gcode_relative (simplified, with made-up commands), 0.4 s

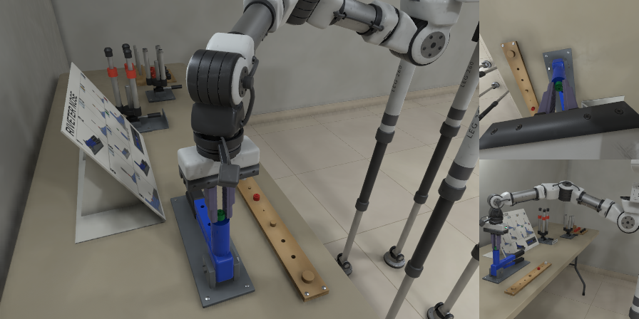R 793 319 932, 0 0 -100, 98 20 0, 15. Base. Camera 856 709 1293, -20 -81 -55, -97 22 2

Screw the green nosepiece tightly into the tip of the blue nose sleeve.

G91 G1 X0.0 Y0.0 Z0.0 A0.0 B0.0 C-0.3 S24.8
